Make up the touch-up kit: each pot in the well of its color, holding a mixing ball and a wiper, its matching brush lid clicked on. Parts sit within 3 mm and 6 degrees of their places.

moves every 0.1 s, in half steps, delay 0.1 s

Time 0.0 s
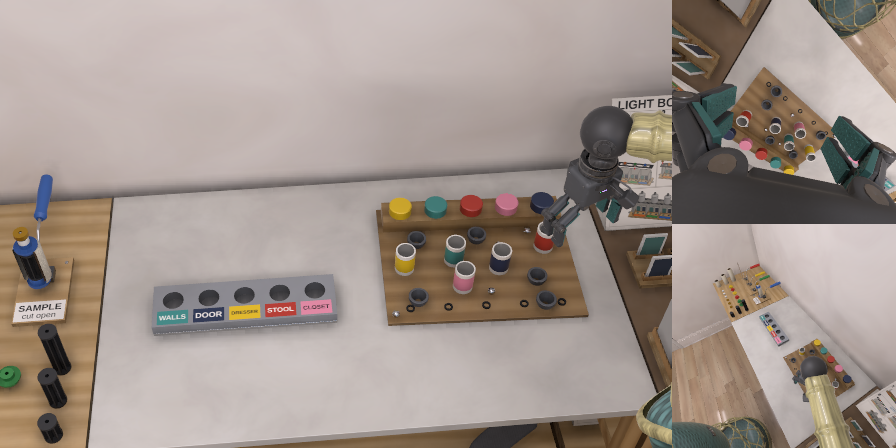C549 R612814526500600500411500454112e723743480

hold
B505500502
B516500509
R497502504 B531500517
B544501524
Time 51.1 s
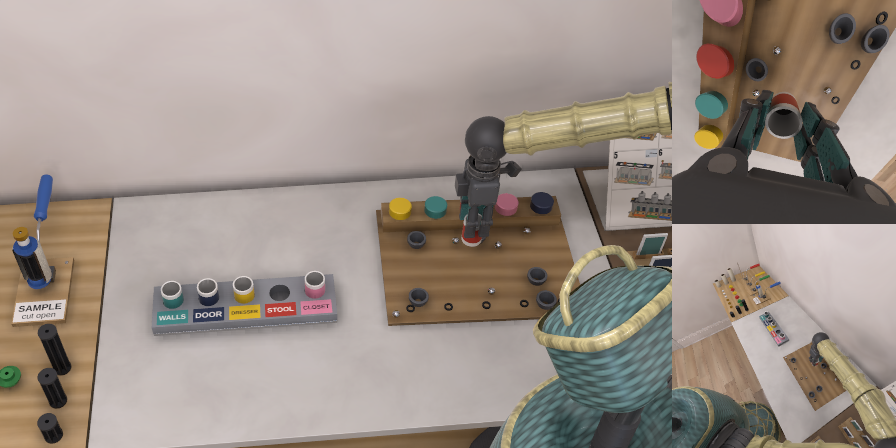C549 R567855564501600500509500400040e674755540

R395502475e393476520
R393502475e394480516
R393500475502502500500e394484512
R393498475e395488510
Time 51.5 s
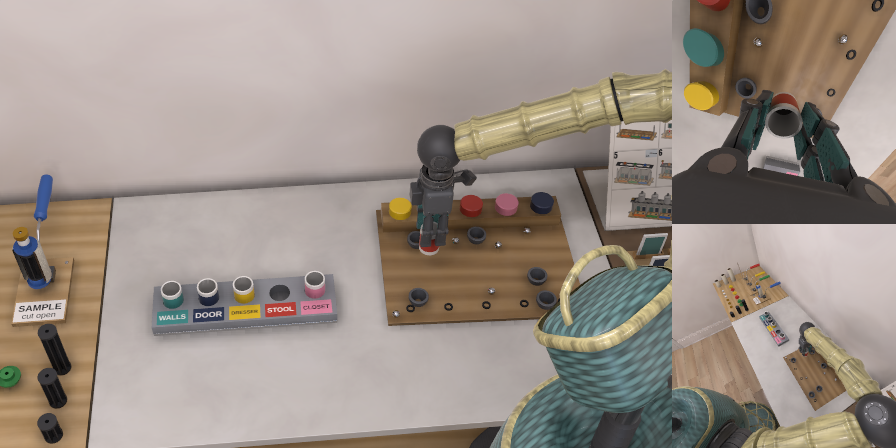C549 R544855558501600500509500400040e650750543

R393500475500500502500
R394500477
R394500477e399498498
R392498477e399504496
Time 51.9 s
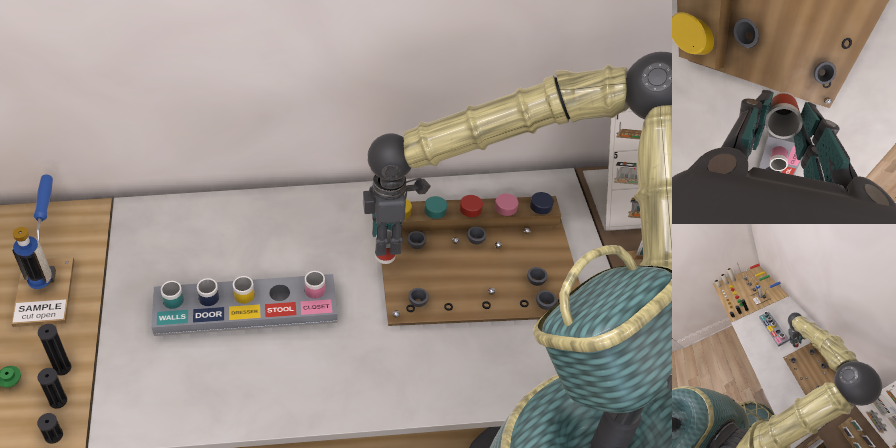C549 R521855553501600500508500400040e627748543

R393500475e400508492
R394500477e400508488
R395500475e401512486
R395500475e403514485
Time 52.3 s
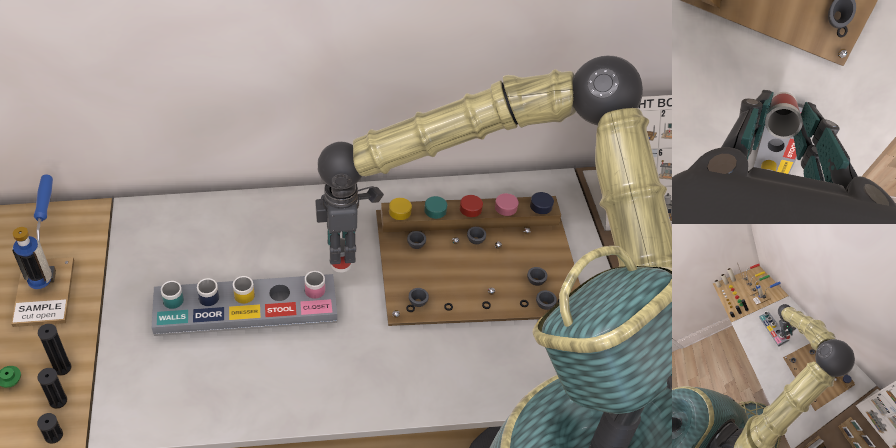C549 R497855547500600500508499400040e605750541

R396502477e406518481
R406506479e414520481
R426516483e431524486
R449524489e450522493
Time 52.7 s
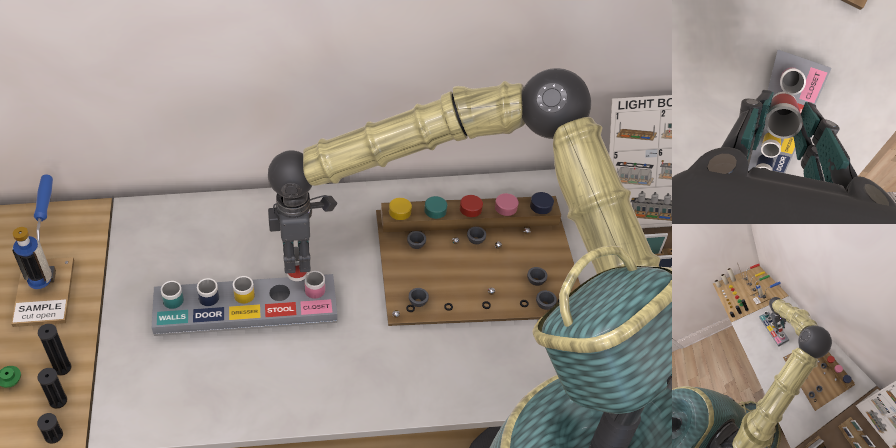C549 R476856542500600499508499400040e586754537

R474526495e472518499
R490520500e488510500
R498512502e496506501
Re500502502
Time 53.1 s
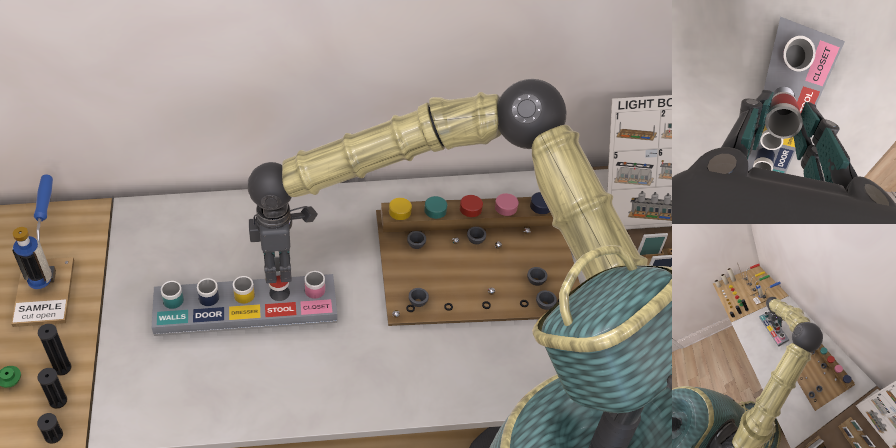C549 R471861541500600500508500400040e582757536

hold
hold
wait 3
R502504498
R502516498
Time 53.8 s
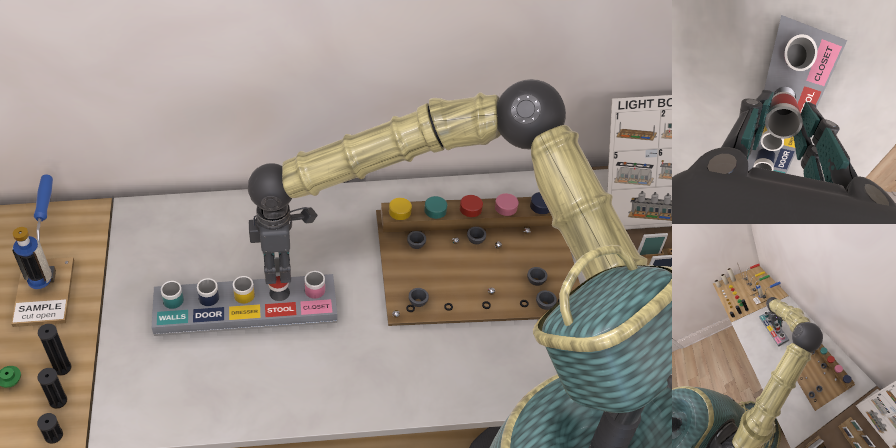C549 R471862541500600500508500400040e582757537

R502526498
R500530500
R500530500
R500528498
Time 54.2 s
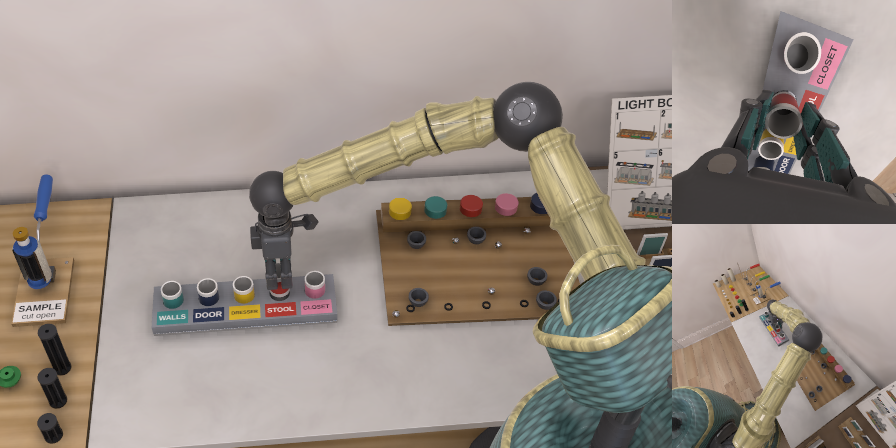C549 R471868541500600500508500400040e581760537

R500526498
R500524500
R500522500
R500518500
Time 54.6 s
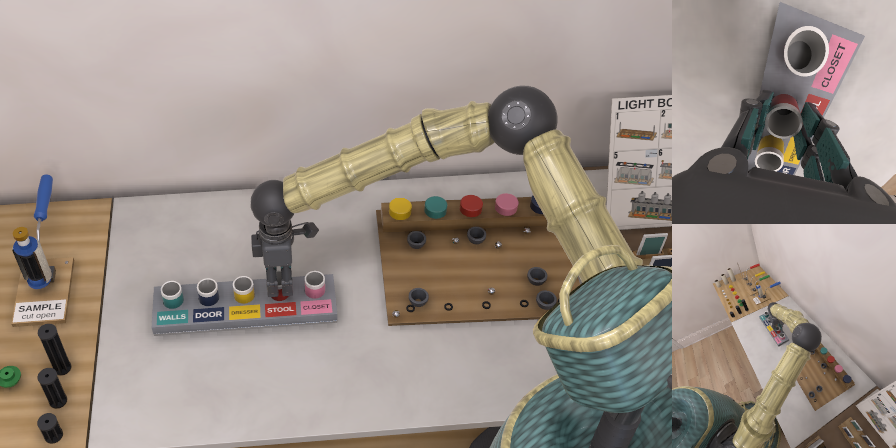C549 R471874541500600500508500400040e579762538

R500512498
hold
hold
hold
R500502498500500498520
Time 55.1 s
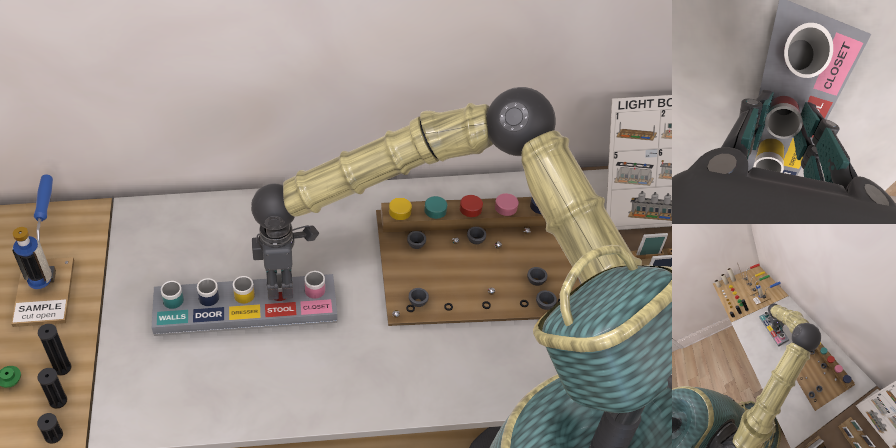C549 R471875541500600500508500400040e579762538

R500500498
R498498500500500500500
R500492500
R500484500
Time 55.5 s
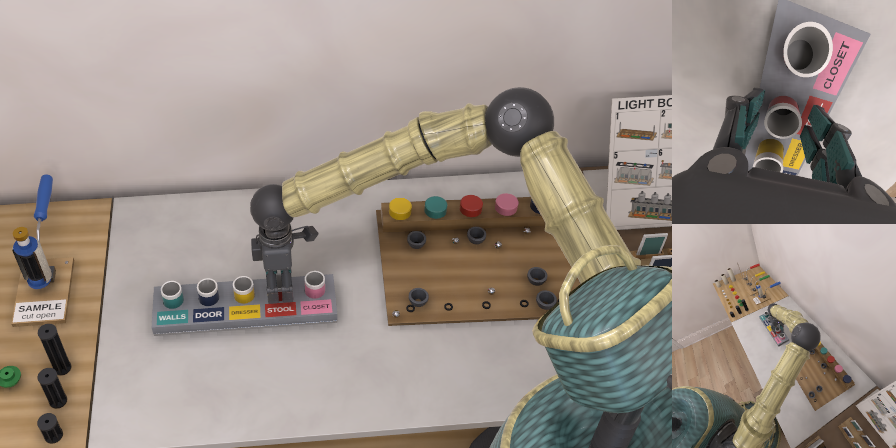C549 R471875541500600500508500400060e579762537

R500472498500500500475
R507452497
R519438495e533468498
R553452489e556464504
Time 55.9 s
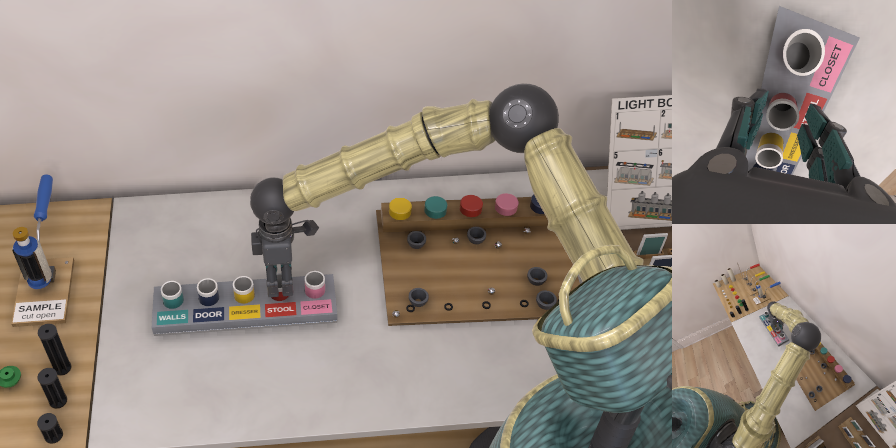C549 R472867540500600500508500400035e583757536

R586478483e576462509
R601494479e583464511
R602498477e584468509
R602502477e584472507
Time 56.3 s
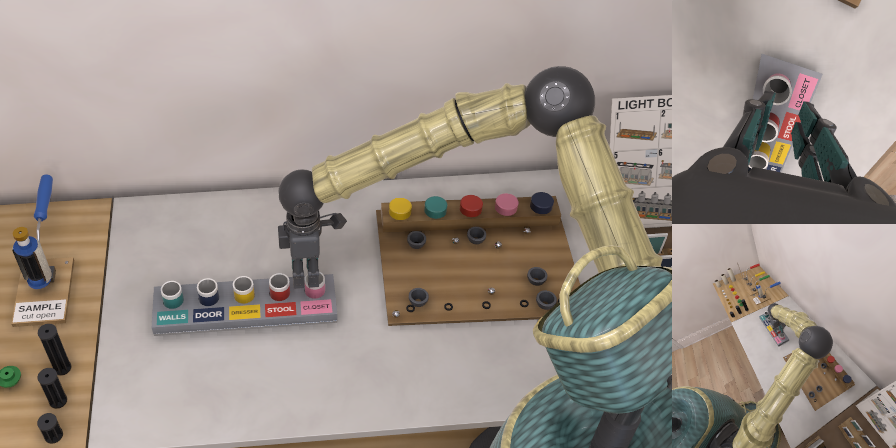C549 R490862537499600500508501400035e600748538

R603504478e584474505
R603506478e582480505
R599514479e577486503
R589524481e566494506
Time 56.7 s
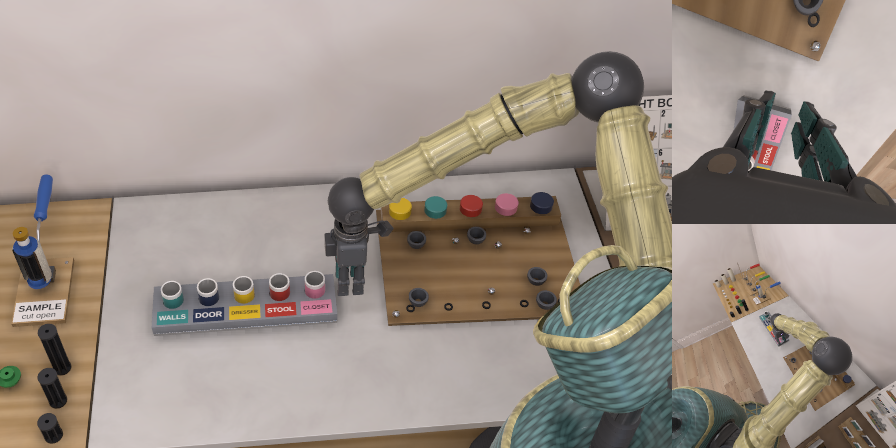C549 R512863532499600501508501400035e618744539

R578534483
R555540489
R532542491
R515534495
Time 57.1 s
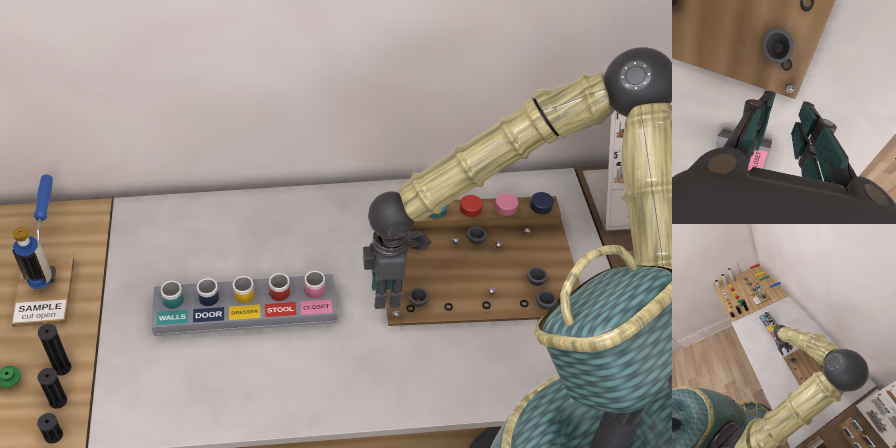C549 R527871529499600500508500400035e626744540

R504522499
R502510500
hold
hold
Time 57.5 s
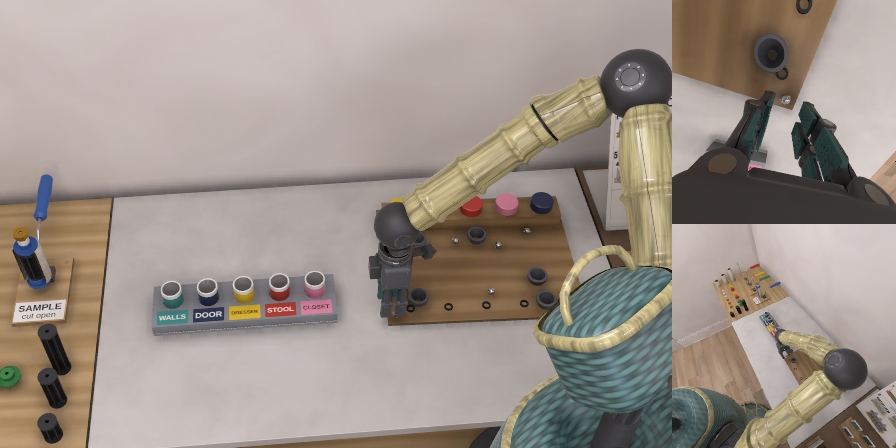C549 R528875529500600500508500400035e625745541

hold
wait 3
R496508499e497510506
R496520499
R496532501
